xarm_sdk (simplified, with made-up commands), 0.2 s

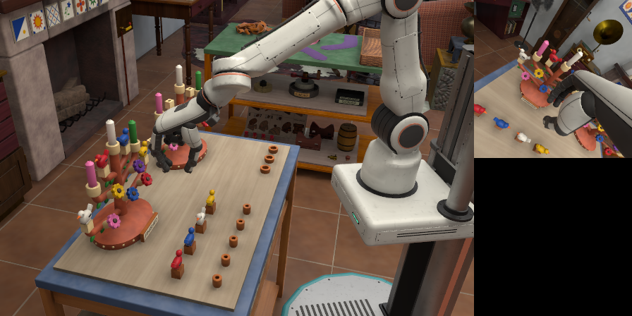R 651 -6 230, -1 -7 -100, 94 -35 1, 35, tips 21 38 176, 33 95 178, 9 95 178, -14 57 94, -30 56 84. Base. Camera 668 1028 879, -14 -84 -52, -99 15 3
arm.set_servo_cartesian([650.6, -6.3, 229.6, 179.2, 3.7, 69.6])
arm.set_gripper_position(220)
arm.move_thumb(21.1, 38.3, 176.5)
arm.move_index(33.3, 94.6, 178.2)
arm.move_middle(9.0, 95.1, 178.2)
arm.move_ring(-14.0, 57.2, 94.0)
arm.move_little(-30.0, 55.8, 84.2)
base.move(0.0, 0.0, 0.0)

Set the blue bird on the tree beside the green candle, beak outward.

arm.set_servo_cartesian([645.0, 35.2, 187.7, 179.7, 3.9, 68.2])
arm.move_thumb(21.3, 38.1, 176.5)
arm.move_middle(9.0, 95.1, 178.1)
arm.move_ring(-14.1, 57.2, 94.0)
arm.move_little(-30.5, 55.9, 83.7)
base.move(-0.1, 0.2, 0.0)
